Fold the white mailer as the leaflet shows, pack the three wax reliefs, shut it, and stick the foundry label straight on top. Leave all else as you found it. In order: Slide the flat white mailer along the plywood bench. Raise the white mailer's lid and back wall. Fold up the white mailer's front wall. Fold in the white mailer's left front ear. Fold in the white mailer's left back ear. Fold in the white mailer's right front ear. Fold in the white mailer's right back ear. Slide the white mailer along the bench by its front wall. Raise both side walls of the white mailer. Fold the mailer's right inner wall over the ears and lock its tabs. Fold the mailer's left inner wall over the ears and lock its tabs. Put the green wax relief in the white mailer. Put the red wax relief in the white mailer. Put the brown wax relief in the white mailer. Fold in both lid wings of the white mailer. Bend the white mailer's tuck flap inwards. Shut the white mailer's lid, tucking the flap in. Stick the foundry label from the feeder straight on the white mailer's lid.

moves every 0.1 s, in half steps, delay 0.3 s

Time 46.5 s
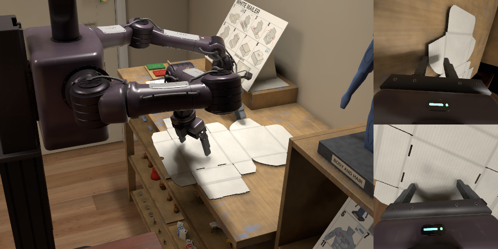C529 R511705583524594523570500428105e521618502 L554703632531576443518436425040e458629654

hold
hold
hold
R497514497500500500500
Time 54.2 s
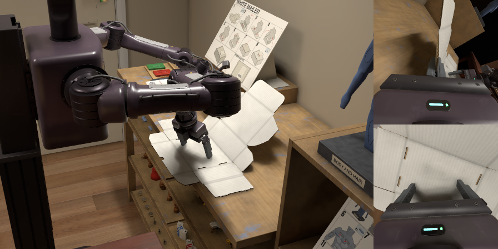C529 R511708584524594525572500430105e521619502 L542683622551526418444437446002e431637670

R501512492500496500482 L427484468513536439500
R506496466500468500500 L432494470515534446500
R511476434496438499466 L440500472515528457500
R517464409496426494500e483468367 L451504476514522467500
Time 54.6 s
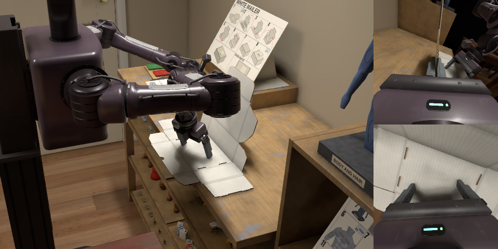C529 R511708584524594525572500431105e521619502 L527675617539510409411480459002e422636673

R521464393496424488460e467468363 L458508481514518473500
R525474380493426483460e450480358 L461512484513516475500
R530480366489426477460e435492360 L460516486516516472500
R535484360488428474470e418504365 L453526482523520466500
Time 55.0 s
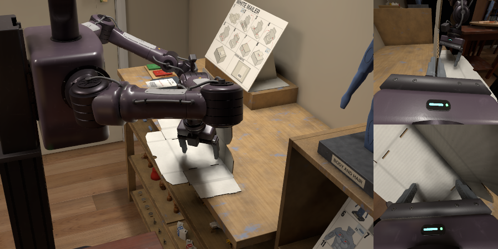C529 R515703569514594531595496469091e520615482 L516675612525510404404513477002e420632674

R534488368489432477500e409514379 L445536476529522459500
R519496416492458487500 L443550474537520456500
R506500470 L447560477540516453500
R503500499498498499500 L452566485540514453500e482480502
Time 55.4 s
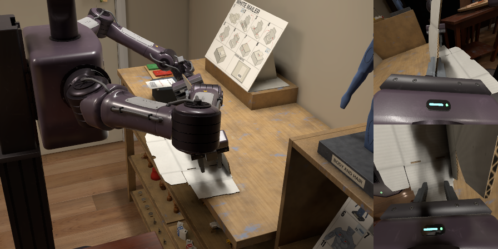C529 R522698540513594531595479523040e505613451 L507677609515516402409540492002e420626675

L457564489536510458500e471506505
L467558492529506472500e479512505
L476548496519506490500e497512501
L487526500505504510500
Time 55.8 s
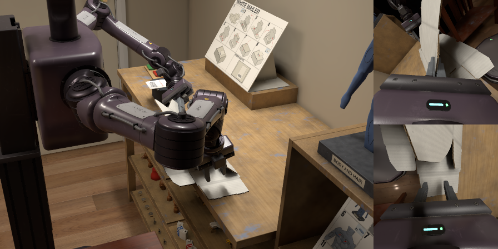C529 R523698533513594531590476536040e497615442 L497687603515535408432571516002e417619675

L501504504492502529500
L519480511478496550500
L540460518469490563500
L561452526462478571500
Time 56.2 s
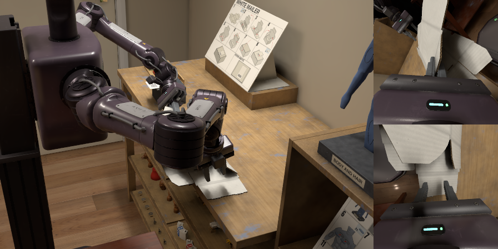C529 R523698533513594531590476535040e498615442 L495690603519540410440577522004e411621676

L576448531458470576500
L593462537460466577500
L605478539466464573500
L608494538475470565500
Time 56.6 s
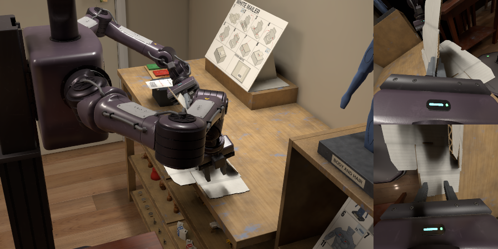C529 R524698533513594531590476535040e497615442 L505680607514521403412547498002e418626675

L600506535481480555500
L580508526485488542500
R500500506 L555506517490492528538
R501500534501500504500 L537504511495494521500
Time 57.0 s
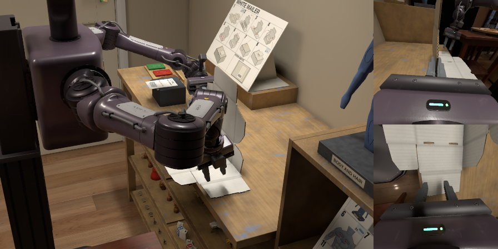C529 R523698533513594531590476535040e497615442 L527675615527508404404494472002e426637671

R502500566502500511500 L523504508496498518500
R504502584504498514500 L520508509494500517500
R506502587503498516500e557484586 L517506517493498519500
R504502584501500515500 L500490553495498513500
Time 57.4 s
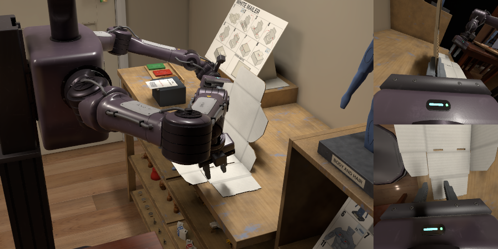C529 R524698538510594531591479535040e500614445 L539676619530507405409471469006e437641666

R502500584502500513500 L476474591502498505497
R502500584504498514500 L452472589513500498500
R504500584504498514500 L435474560524502492490
R505502582504500514500 L415478519539504484500
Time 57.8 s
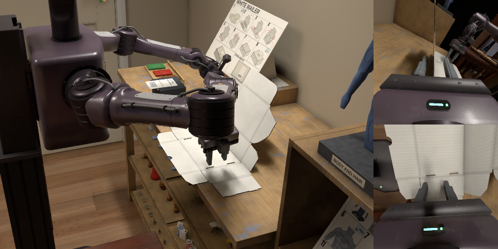C529 R526699557499595532593489536040e512611462 L541676628530507405414460469040e442640664

R503502575504500512500e518506576 L396482487552506478492
R501498545502500507500 L385488464559506476500
L386496451560506479494
L400508435558508486500
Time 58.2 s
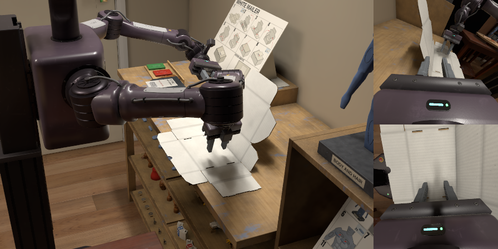C529 R527700576488593534593499536040e519613480 L525671638531526409411475463023e429627672

L419524423554506498494
L439540409549504506500
L451550398544502513497
L455556393542498519500e571472497
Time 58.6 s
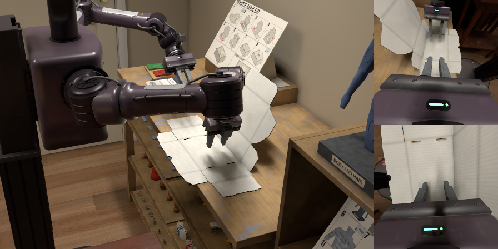C529 R527699580486593534593500536040e520612486 L502672626533559426408504462010e403617676

L457556394540496518495e601464491
L459558392533498514500e622468479
L461562395528500512500
L462568396518500509500
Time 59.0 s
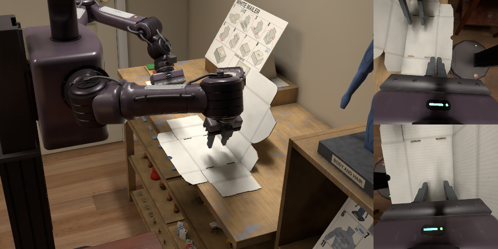C529 R527700580486593534593500536040e520612486 L492683604525583450407506463000e407614676

L466566403509498503500
L476540441
L492512480500500500500
hold
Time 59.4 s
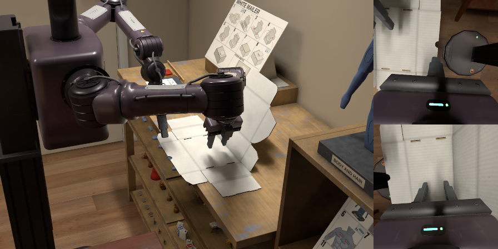C529 R527700579486593534593500536040e520612486 L484698582518592466407505464000e435609669

hold
hold
hold
hold
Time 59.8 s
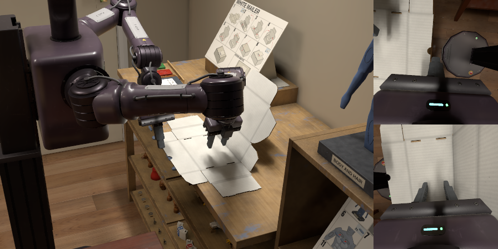C529 R527700580486593534593500536040e520612486 L482701577518593467407505463000e444612665

R499498497 L500500500
hold
hold
hold
R500522517 L499520497
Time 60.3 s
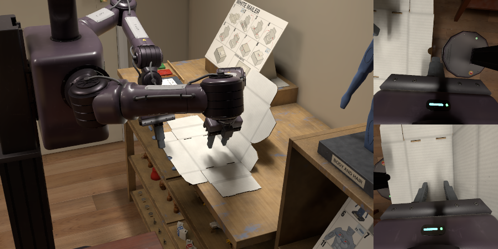C529 R527700579486593534593500536040e520612486 L483701577518593467407505463000e444612665

R504544531503500499500 L499542496500502500500
R502542524 L501550496e519524490
R502526507500502500500 L503546499
R499516497 L510526501
R497514497 L516506503
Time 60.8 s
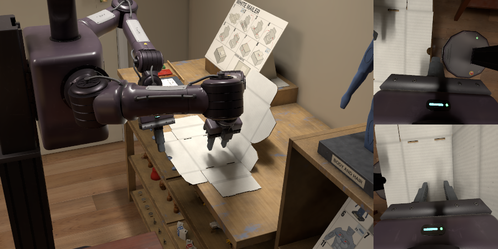C529 R528705583486593535593500536040e521615490 L483706576518593467407505464000e445615664

R497516497 L513498505
L508494503
L509484503
L511474504
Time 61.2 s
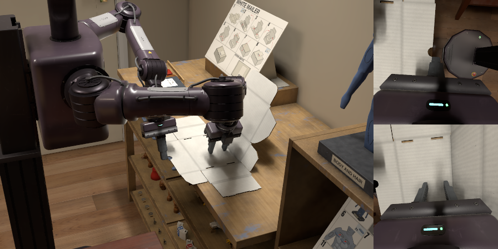C529 R528708584487592536593500536040e521617491 L485712577517593466407505464000e447618663

R495516496 L513464505
L519458507
L527454507
L535454510
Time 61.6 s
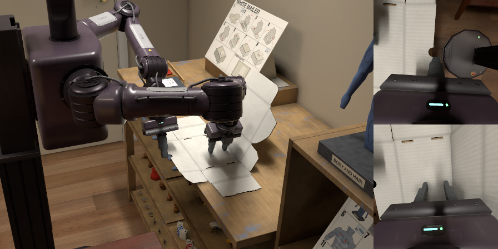C529 R528708584487592536593500535040e521617491 L485710577517593466407504465000e446616664

L546458514e496470499
L553464519
L557474524
L556484528
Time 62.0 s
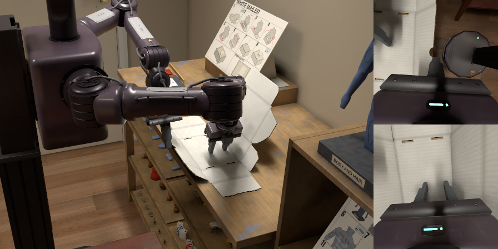C529 R528708584487592536594500535040e521617491 L489701579517593466407504465000e445612664

L555498530
L553512525
L545524522
L536530517
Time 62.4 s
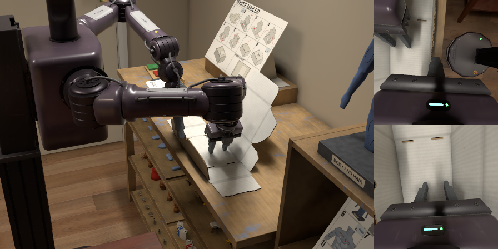C529 R528708584487592536594500535040e521617491 L500695583517593466407504465000e445608663

L521524512
L506512506
L487492500
L467476492e488484504
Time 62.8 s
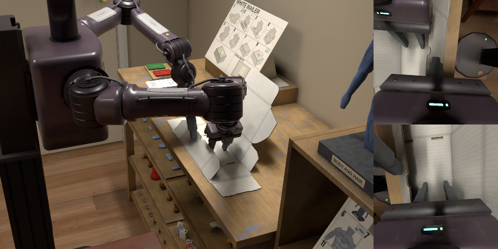C529 R528708584487592536594500535040e521617491 L510699587517592466407505465000e448610662

L448474484e482480509
L440482483
L435500503
L434518525
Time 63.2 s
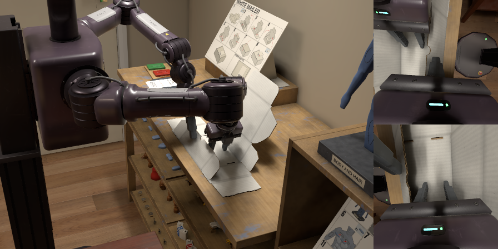C529 R528708584487592536594500535040e521617491 L507697587518592466407505465000e447609662

L434524543
L442520552
L452512557
L462508565e422506523
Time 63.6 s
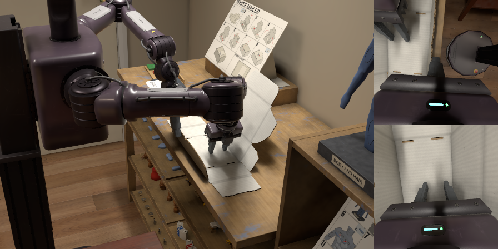C529 R528708584487592536594500535040e521617491 L494697587518593467407505464000e439609667

L476504574
L485500573
L492500546
hold
